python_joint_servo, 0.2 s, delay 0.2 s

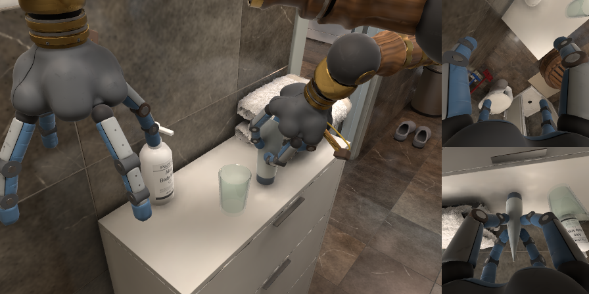R joints 48 76 -95 115 46 -83 31, 742 -188 108, 49 -6 -87, 70 63 35, 33, tips 0 -31 178, 26 1 178, 1 22 178, -27 -1 178. L joints -42 91 83 82 -90 -97 49, 786 209 248, 0 0 -100, 0 -100 0, 195, tips 0 110 179, 110 0 179, 0 -110 179, -110 0 179. Torso joints 265. Camera 401 393 565, 52 -63 -57, -75 -66 3
right.servo_j([0.834, 1.325, -1.666, 2.002, 0.797, -1.456, 0.541])
right.gripper.move(0.033)
right.move_thumb(0.000, -0.031, 0.178)
right.move_index(0.026, 0.001, 0.178)
right.move_middle(0.001, 0.022, 0.178)
right.move_ring(-0.027, -0.001, 0.178)
left.servo_j([-0.726, 1.589, 1.454, 1.435, -1.571, -1.686, 0.861])
left.gripper.move(0.195)
left.move_thumb(0.000, 0.110, 0.179)
left.move_index(0.110, 0.000, 0.179)
left.move_middle(0.000, -0.110, 0.179)
left.move_ring(-0.110, 0.000, 0.179)
torso.move(0.265)

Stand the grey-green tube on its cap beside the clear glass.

right.servo_j([0.835, 1.318, -1.673, 2.000, 0.786, -1.452, 0.543])
right.gripper.move(0.018)
right.move_thumb(0.000, -0.023, 0.174)
right.move_index(0.012, -0.004, 0.171)
right.move_middle(-0.004, 0.012, 0.173)
right.move_ring(-0.013, 0.004, 0.172)
